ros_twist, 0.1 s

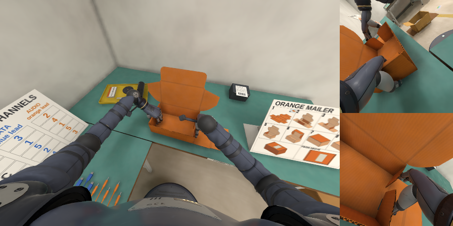R 480 -131 61, 0 0 -100, 97 -24 0, 96, tips 14 -12 123, 21 100 126, 4 104 125, -13 105 122, -28 103 103. L 526 129 16, 1 -7 -100, 24 97 -7, 10, tips 15 -31 124, 21 -55 124, 4 -57 125, -13 -54 122, -28 -55 109. Base. Head 5 52. Camera 121 4 632, 62 5 -78, 8 -100 0

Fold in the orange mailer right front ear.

right_twist: {linear: {x: 0.041, y: 0.172, z: 0.001}, angular: {x: 0.00, y: 0.00, z: 0.00}}
right_gripper: {position: 0.096}
right_thumb: {thumb_x: 0.011, thumb_y: 0.006, thumb_z: 0.000}
right_index: {index_x: 0.000, index_y: 0.000, index_z: 0.000}
right_middle: {middle_x: 0.000, middle_y: 0.000, middle_z: 0.000}
right_ring: {ring_x: 0.000, ring_y: 0.000, ring_z: 0.000}
right_little: {little_x: 0.000, little_y: 0.000, little_z: 0.000}
left_twist: {linear: {x: 0.000, y: 0.000, z: 0.000}, angular: {x: 0.00, y: 0.00, z: 0.00}}
left_gripper: {position: 0.010}
left_thumb: {thumb_x: 0.000, thumb_y: 0.000, thumb_z: 0.000}
left_index: {index_x: 0.000, index_y: 0.000, index_z: 0.000}
left_middle: {middle_x: 0.000, middle_y: 0.000, middle_z: 0.000}
left_ring: {ring_x: 0.000, ring_y: 0.000, ring_z: 0.000}
left_little: {little_x: 0.000, little_y: 0.000, little_z: 0.000}
cmd_vel: {linear: {x: 0.000, y: 0.000}, angular: {z: 0.00}}
head: {pan: 0.00, tilt: 0.00}
